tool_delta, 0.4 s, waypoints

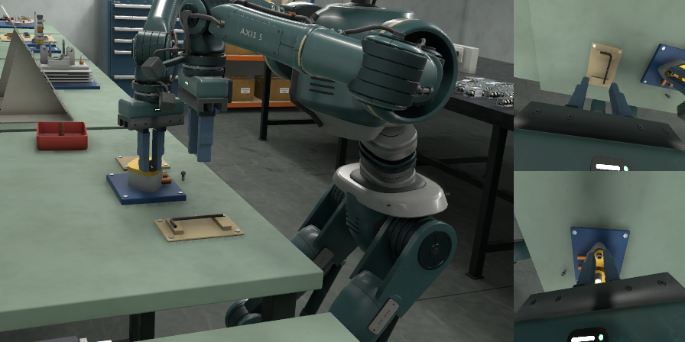R -172 353 1176, 0 100 0, -77 0 -63, 15. L -72 278 1018, 0 100 0, -37 0 93, 38. Base. Camera 417, 2 29 96, 100 -7 0

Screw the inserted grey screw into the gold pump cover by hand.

R500500500500500405500 L500500500 B500500500
